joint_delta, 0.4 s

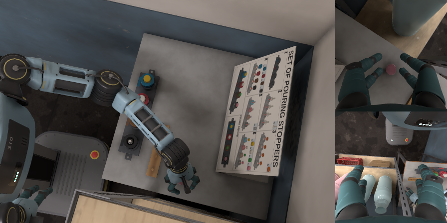R joints 107 42 -54 132 -46 113 -166, 234 -135 347, 0 0 -100, 0 100 0, 112, tips 19 -66 131, 19 66 131, -19 66 131, -19 -66 131. L joints 60 12 -56 62 -118 73 -115, 611 17 44, 20 -37 -91, -88 -47 0, 37, tips 19 26 131, 19 -26 131, -19 -26 131, -19 27 131. Torso joints 685. Base. Camera 573 -37 1295, -5 24 -97, 99 16 -1

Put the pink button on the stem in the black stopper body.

Rt500500500i500500500m500500500r500500500 L491497495488498483492500i500500500m500500500r500500500 B500500500
